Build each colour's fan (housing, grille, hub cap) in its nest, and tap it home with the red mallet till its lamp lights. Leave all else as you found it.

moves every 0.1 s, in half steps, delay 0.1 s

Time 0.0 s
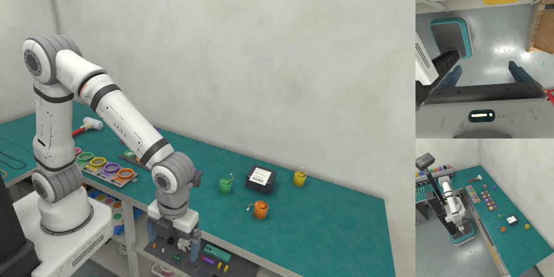C529 R489641359500600500590500457110e416538399

hold
R497494510
R492488527
R485484559504496498500
R476486593508490496462
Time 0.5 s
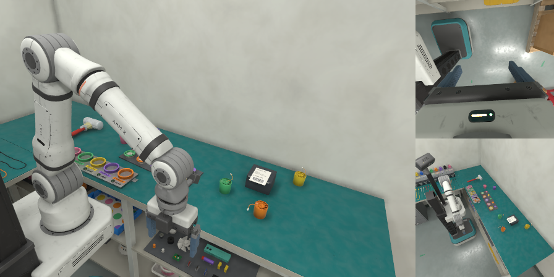C529 R487639365501600501591500458110e413537402

R471490616511486496500
R465494630514484495500
R462496635516484495500
R460498636516484495500
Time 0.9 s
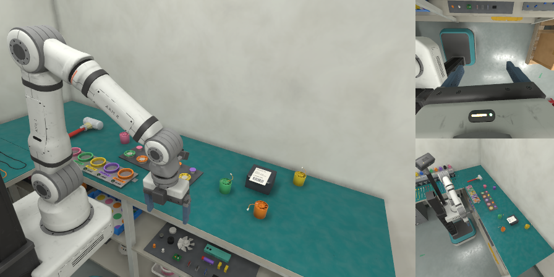C529 R481637390504599510595500468091e400535410

R459498635516484495500
R459500635518482496500
R454500634518482496500
R452502635517482498500
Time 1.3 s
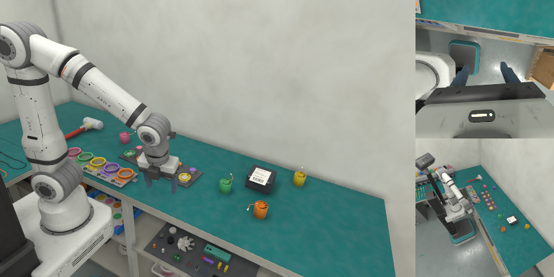C529 R473637414505598519598500478072e390534413

R449502635517484498500
R447502634518482499500
R444502631520482497500
R441502629520482500500
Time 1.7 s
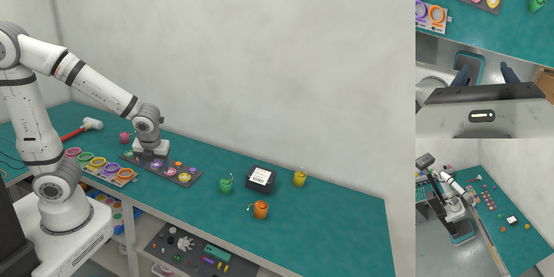C529 R462638442503595530599500490072e381535411

R437502628520482500500
R433504625520482500500
R427504623520480500500
R424502621519480502500
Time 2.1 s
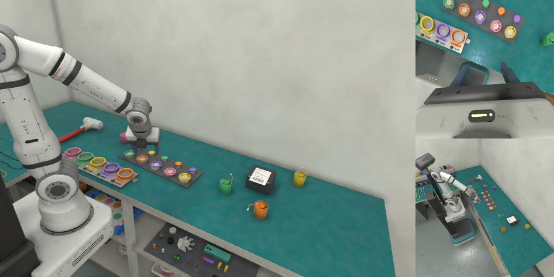C529 R449639467499591542600500502072e379535406

R421502618519480502500
R417504618520482503500
R412504614520482503500
R410504610519480505500
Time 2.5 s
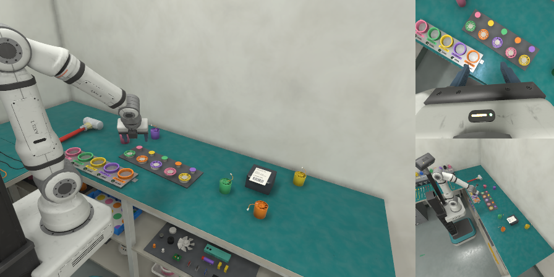C529 R432640492492585553599500516072e385535405

R405502606521480506500
R402502604521480506500
R399504601519480507500
R397504600518480506500
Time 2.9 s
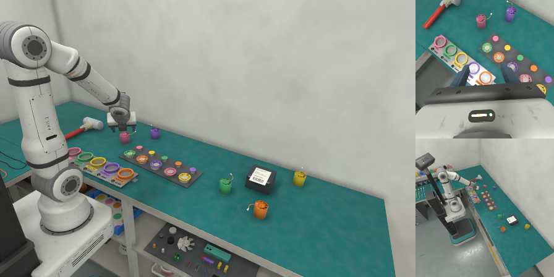C529 R413640513482577561596500529072e392534412

R394504598518480506500
R391502595519480507500
R395504590518480509500
R398504586517482508500
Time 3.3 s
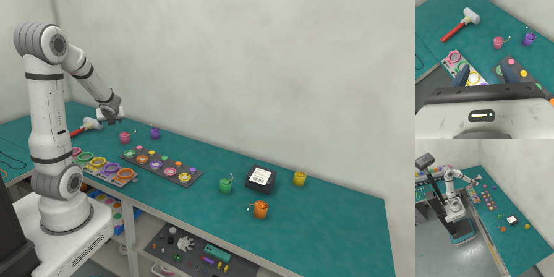C529 R391641532469568567591500542072e395535426

R414504572512486507500
R434502553509492505500
R462500533
R483500515502498501500
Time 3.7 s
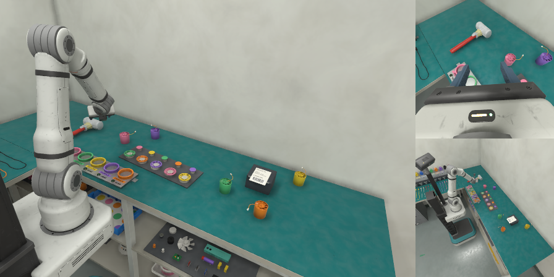C529 R374643546461562569587500549072e394539441

hold
hold
hold
R501498498
R516492492500502500500
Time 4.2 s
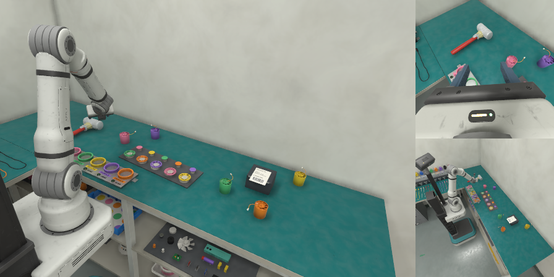C529 R374643547461562568587500550072e394539442

R537484485500506500500
R569480473500516500500
R595484462500526500500
R617490454500534500500
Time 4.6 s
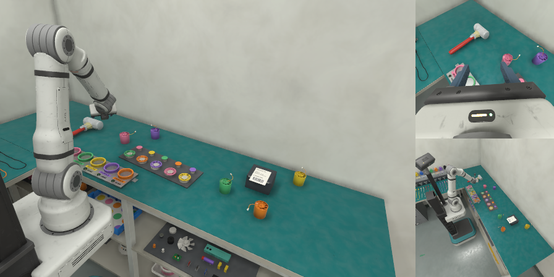C529 R381640544464562570589500545072e395537437

R628496449500538500500
R633500449500540500500
R634502447500540500500
R634502447498540499500
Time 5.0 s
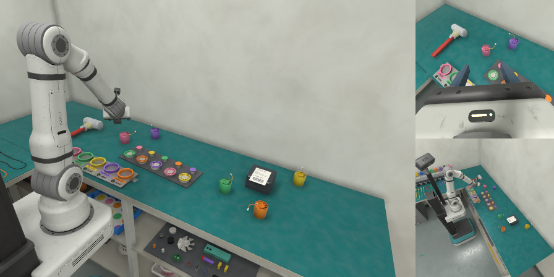C529 R406639534483561577598501522072e397535426

R634504447498540499500
R634504447498540499500
R636504446498540499500
R636504446498540499500
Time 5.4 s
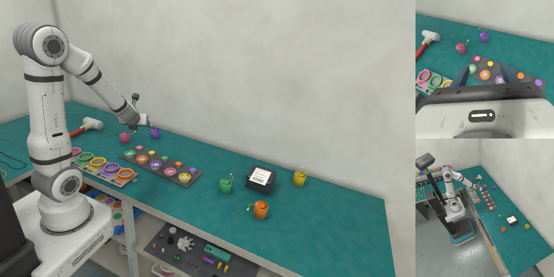C529 R437639521507562578600501491072e398535421

R634506444500540500500
R634506444501540498500
R635506443500540497500
R635508443498540499500
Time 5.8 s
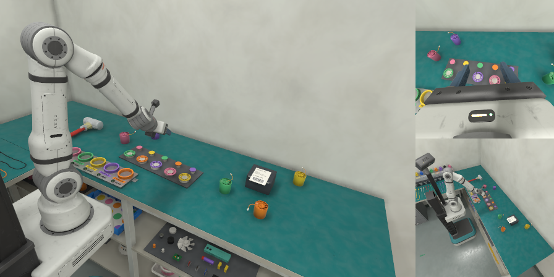C529 R464640510528561574593501464072e403536423

R635508443498540499500
R635508443500540500500
R635506440500540500500
R635508440498540499500
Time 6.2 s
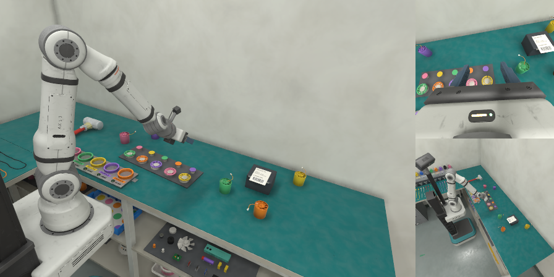C529 R488642499544562565582501443072e410537425

R632508440498540499500
R628508442498538499500
R618508445500534500500
R593506458500524500500
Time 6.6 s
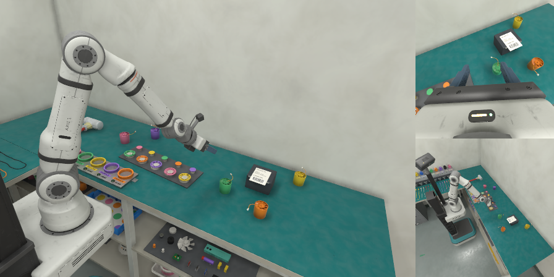C529 R515644487560562551564500423072e422540428

R565504472498514499500
R534502486
R512500494
R501498498500502500500
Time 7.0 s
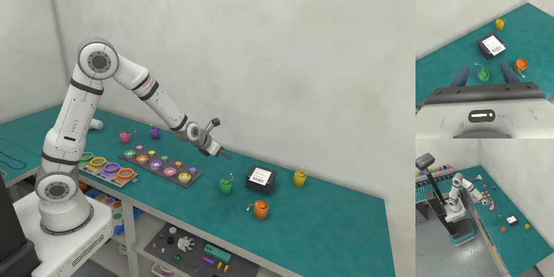C529 R529645481566562543555500416072e429543429

hold
hold
hold
R508494496498500503500
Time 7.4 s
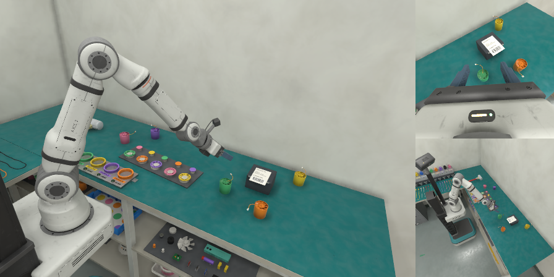C529 R529645481566562542554500416072e429543429

R516488492497500508500
R523494490495500509500
R523504487495500509500
R521510489494500511500
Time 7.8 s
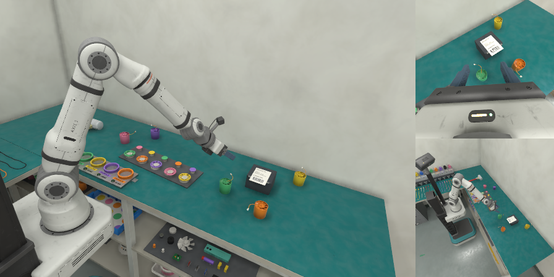C529 R532644479563566541554500416072e430543428

R523508487493500509500
R523508487493500509500
R521510486493500509500
R524514486493500512500
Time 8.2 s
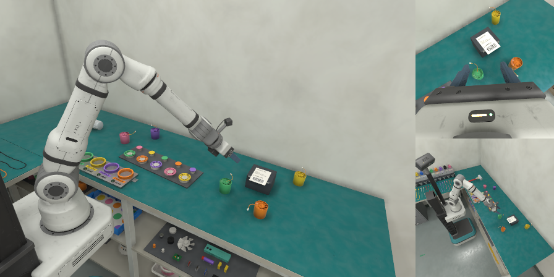C529 R537645477559571538554500416072e434545428

R529518482492500514500
R533524480489502517500
R534524478489502517500
R533524480488502516500
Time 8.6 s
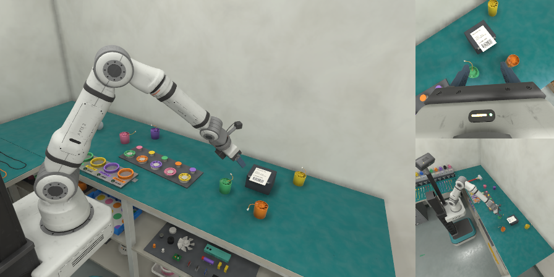C529 R543649473552579534554501416072e440548429

R542532475487500520500
R564550463481500531500
R579568453474502540500
R582576450471502544500
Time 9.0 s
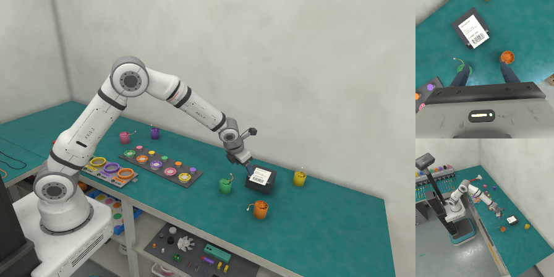C529 R552656468538589525554501416072e452556430

R574574453473502542500
R562570459476500537500
R547562468481500528500
R529548482488500519500
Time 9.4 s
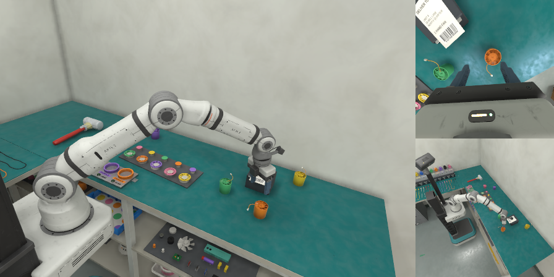C529 R567672458509599507553501415072e476583433

R513530493493502509500
hold
R500502500
hold
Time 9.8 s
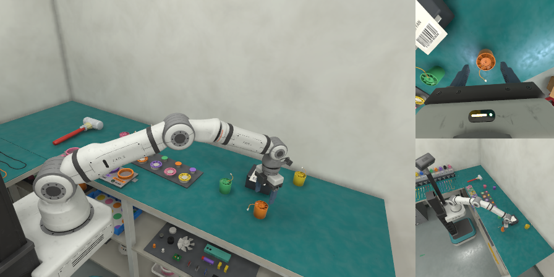C529 R571679456500600500552500415072e483597434

hold
hold
R497518498500498500500
R493538492
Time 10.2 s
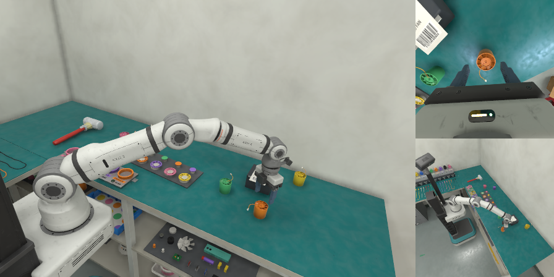C529 R571680456500600500553500415072e483597434

R495554491
R496556495
R498552499
R498544499
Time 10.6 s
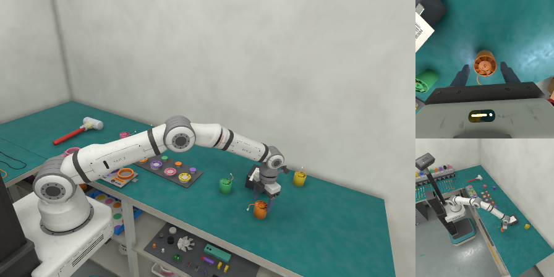C529 R570690455500600500553500415072e484599434

R498524499
hold
hold
R500500500500500500478
hold
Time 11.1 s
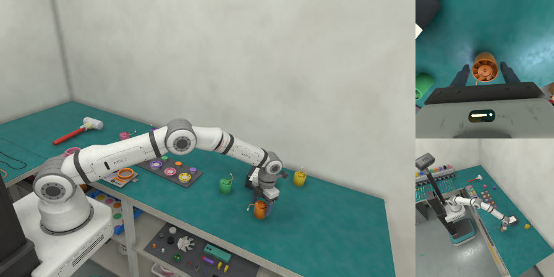C529 R569695454500600500553500415072e485602434

hold
R500498500
hold
hold
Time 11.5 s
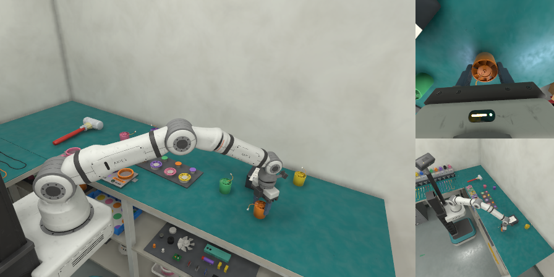C529 R570695454500600500553500415055e485602434

R500498500500500500493
R500500500500500500504
R500500500
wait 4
R490486503
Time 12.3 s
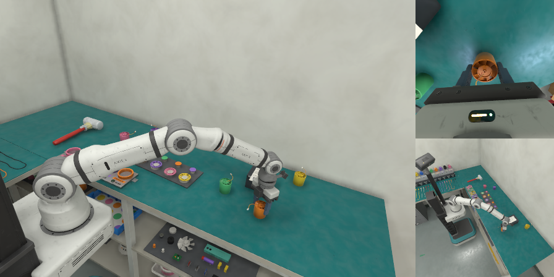C529 R570695454500600500553500415055e485602434

R477474507
R449468516500498500500
R422470526499496502500
R397472535499496502500
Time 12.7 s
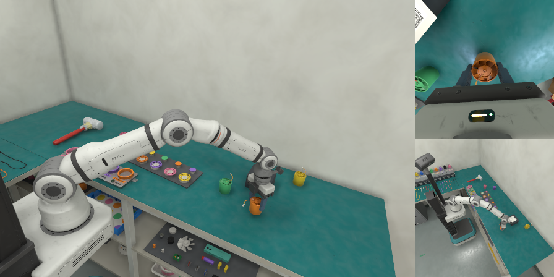C529 R563690457500600500554500416055e481595435

R382474538500494500500
R375478540502494501500
R375480540500494503500
R375482540500494503500
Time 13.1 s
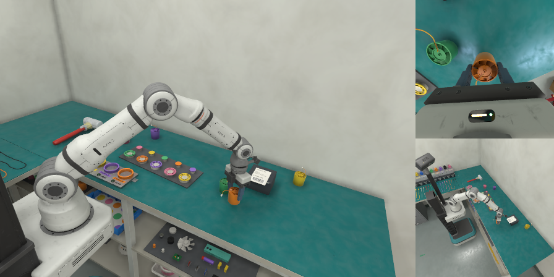C529 R536685466500600500557500418055e465571439

R374484542
R374486542500496500500
R374488542500494500500
R374488542500494503500
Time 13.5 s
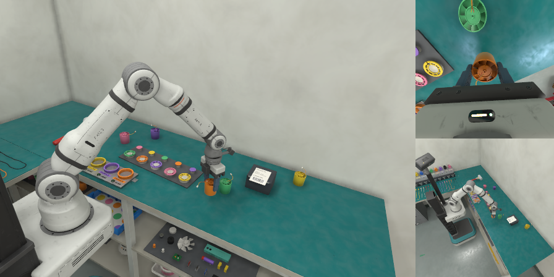C529 R513682473501600500560500420055e453561442

R375488540500494503500
R375490540500494500500
R374492542500494500500
R376492543500494503500
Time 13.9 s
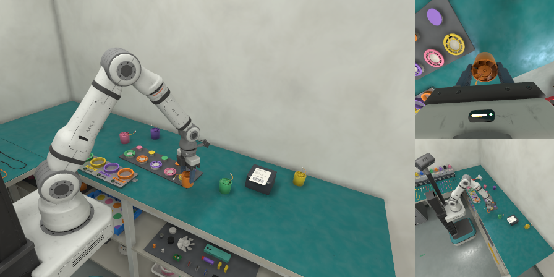C529 R487680482501600500563499422055e439552445

R377492541500494503500
R377494541502494501500
R374494542500494500500
R374496542499494502500
